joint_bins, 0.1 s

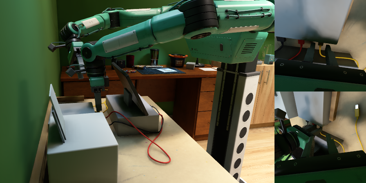R joints 85 46 -97 83 -54 57 -156, 674 -186 169, 2 67 -74, -3 -74 -67, 31. L joints 87 -1 -111 60 -80 74 40, 654 -65 65, -6 3 -100, -33 -94 -1, 27. Torso joints 684. Camera 988 694 372, -53 -80 -28, -84 55 4

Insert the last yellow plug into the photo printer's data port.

132 123 121 124 121 130 132 71 134 128 130 132 128 133 113 62 129
